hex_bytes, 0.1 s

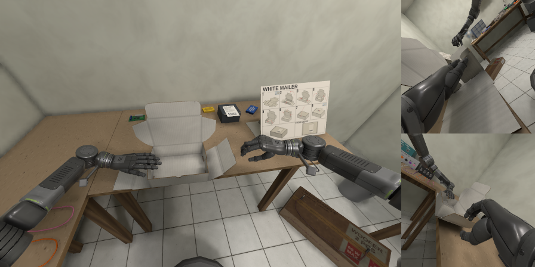R 196 457 375, -65 75 13, -74 -66 15, 34, tips 15 23 125, 24 72 126, 6 71 125, -10 40 66, -22 39 60. L -249 567 354, 48 87 6, -88 48 -2, 30, tips 55 -104 74, 26 -145 95, 4 -153 102, -18 -145 97, -39 -123 85. Base. Head -10 38. Camera 1350, 1 67 74, 100 -1 0

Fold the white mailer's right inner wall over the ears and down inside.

7E47978787A08057FEA59800800800800800800800800800800800800800800800800800800800800800B7C800800800800800800800800800800800800800800800800800800800800
